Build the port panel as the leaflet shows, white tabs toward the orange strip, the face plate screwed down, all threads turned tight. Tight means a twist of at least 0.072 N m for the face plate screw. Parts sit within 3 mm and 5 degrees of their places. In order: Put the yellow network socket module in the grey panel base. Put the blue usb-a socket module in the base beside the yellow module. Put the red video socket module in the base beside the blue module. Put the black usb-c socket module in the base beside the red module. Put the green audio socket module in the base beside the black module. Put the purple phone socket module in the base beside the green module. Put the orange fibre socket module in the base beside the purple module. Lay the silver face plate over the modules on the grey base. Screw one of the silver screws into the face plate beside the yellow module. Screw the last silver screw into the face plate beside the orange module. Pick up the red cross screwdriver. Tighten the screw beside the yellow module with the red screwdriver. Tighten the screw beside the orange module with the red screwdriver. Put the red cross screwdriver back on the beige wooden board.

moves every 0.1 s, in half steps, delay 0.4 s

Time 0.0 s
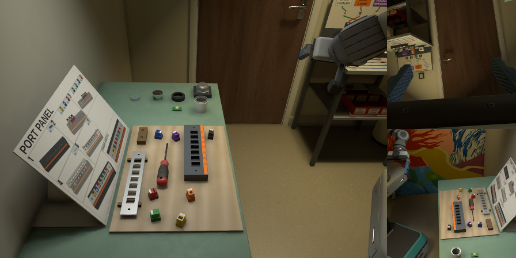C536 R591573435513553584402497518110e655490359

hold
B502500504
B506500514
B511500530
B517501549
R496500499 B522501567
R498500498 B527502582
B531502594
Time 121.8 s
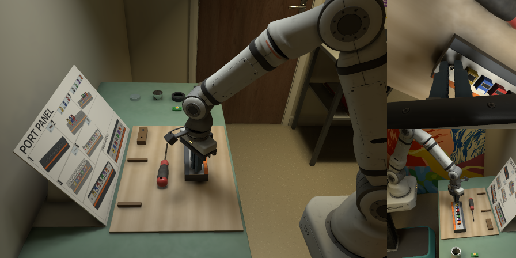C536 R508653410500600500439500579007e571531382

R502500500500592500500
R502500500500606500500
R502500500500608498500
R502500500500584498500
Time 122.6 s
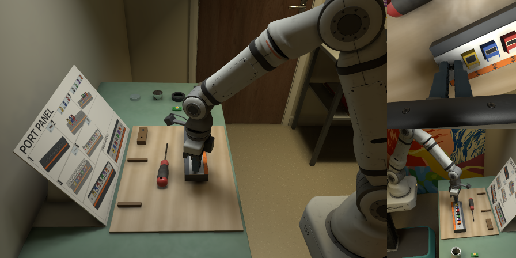C536 R508653410500600500538500592007e571531382

R502500498500540498500
R502500498500564500500
R500500498500592500500
R500500498500608500500
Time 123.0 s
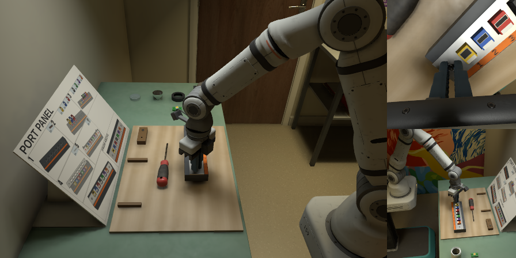C536 R508653410499600500564500577007e571531382

R500500498500610500500
R500500498500610500500
R500500498500610500500
R500500498500612500500
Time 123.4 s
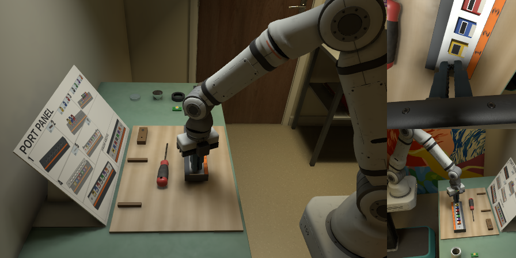C536 R508653410500600500594500533007e571531382

R500500498500612500500
R500500500500612500500
R500500500500610500500
R500500500500610500500
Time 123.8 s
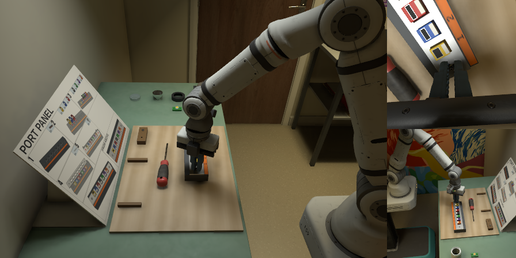C536 R508653410500600500589500455007e571531382

R500500500500606500500
R500500500500572500500
hold
hold
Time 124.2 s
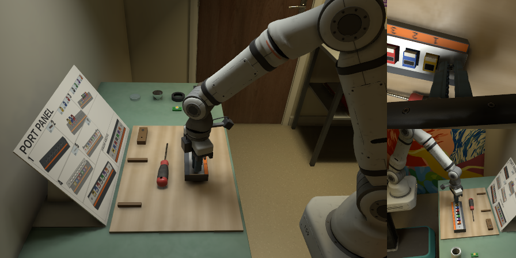C536 R508653410500600500528500404007e571531382

R500500500500500500500
hold
R500500500500500500510
R500500500500500500508
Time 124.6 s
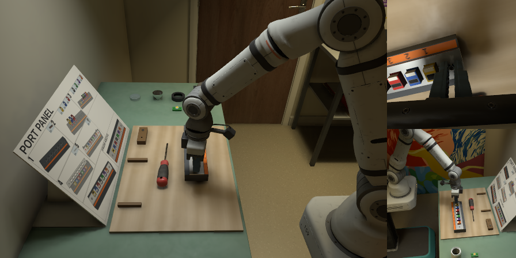C536 R508653410500600500487500401007e571531382

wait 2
R500500500500494500500
R500500500500460500500
R500500500500418500500
R500498500500394500500
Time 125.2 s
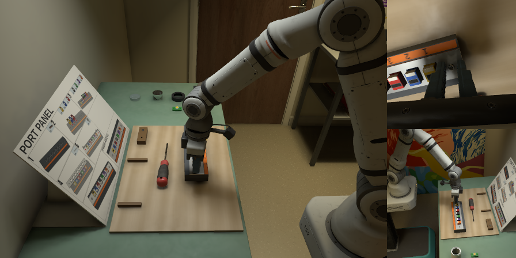C536 R508653410500600500487500401015e571531382

R500498500498388500500
R500500500498388500500
R500500500498390500500
R500500500500390500500
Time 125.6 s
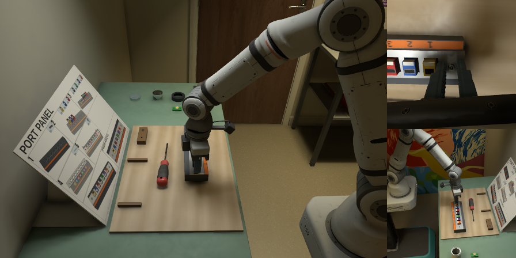C536 R508653410500600500526500403015e571531382

R500500500500388502500
R502500500498388502500
R502498500498388500500
R500500500500390500500
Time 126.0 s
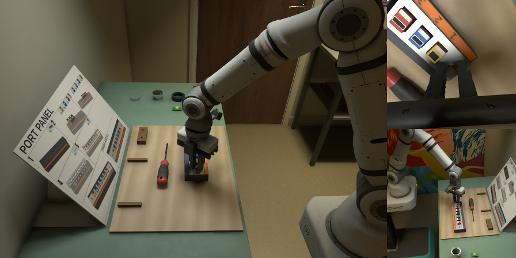C536 R508653410500600500588500452015e571531383

R498500500500390500500
R500500500500388500500
R500500500500388500500
R502500500500388500500
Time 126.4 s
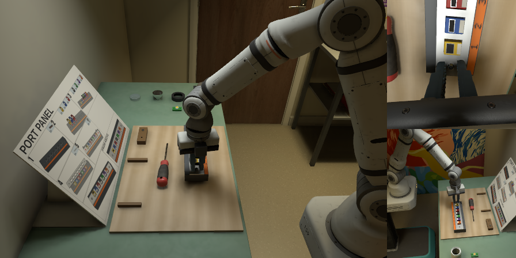C536 R508653410500600499595500531015e571531383

R500500500500388500500
R500498500498390500500
R500498500498392500500
R500500500500416500500
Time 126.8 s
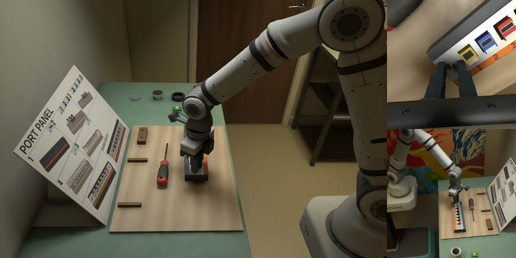C536 R508653410500600500543500591015e571531382

R500500500500444500500
R500500500500460500500
R500500500500464500500
R500500500500464500500
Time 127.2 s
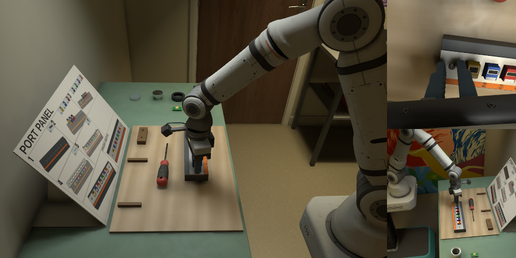C536 R508653410500600499466501594015e571531383

R500500500500464500500
R500500500500464500500
R502500500500464502500
R502500500500464502500
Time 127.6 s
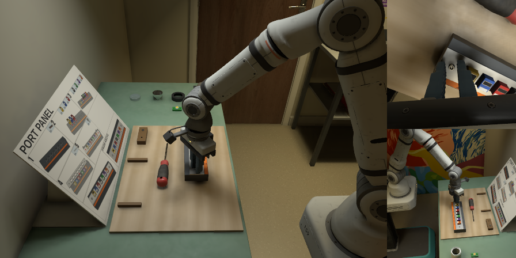C536 R508653410500600500439500579015e571531382

R500498500500464500500
R500498500500462500500
R500500500500462500500
R500500500500464500500
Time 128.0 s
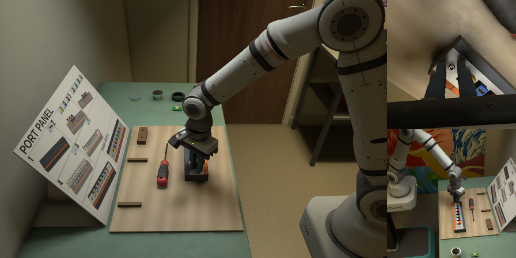C536 R508653410500600500420500560015e571531382

R500500500500464500500
R500500500500464500500
R500500500500464500500
R500500500500464500500
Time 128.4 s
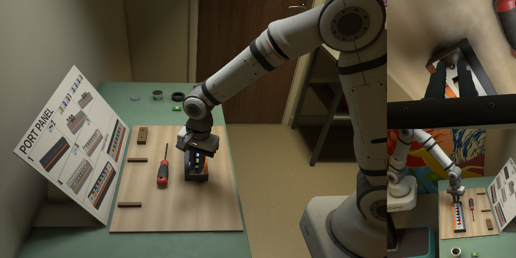C536 R508653410500600500407500536015e571531382

R500500500500460500500
R500498500500436500500
R500498500498408500500
R500500500498394500500
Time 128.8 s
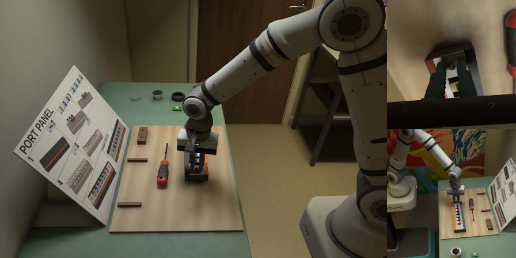C536 R508653410500600500401500510015e571531382

R500500500500394500500
R500500500500430500500
R500500500500472500500
hold
